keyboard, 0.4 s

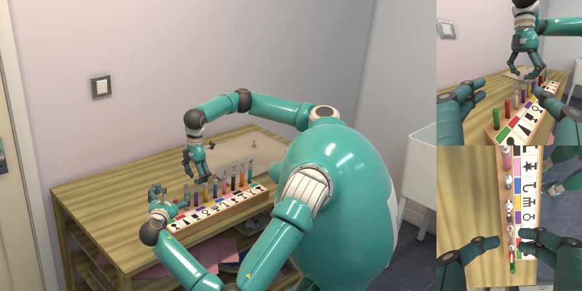R -61 822 1372, 2 100 0, 63 -1 -77, 25, tips 0 -22 130, 12 21 131, -12 20 130. L -130 791 1238, 15 5 99, 99 7 -15, 80, tips 0 49 145, 12 -48 147, -12 -48 147. Base. Camera 977, 1 45 89, 100 -3 0

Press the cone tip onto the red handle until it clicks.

R> f34
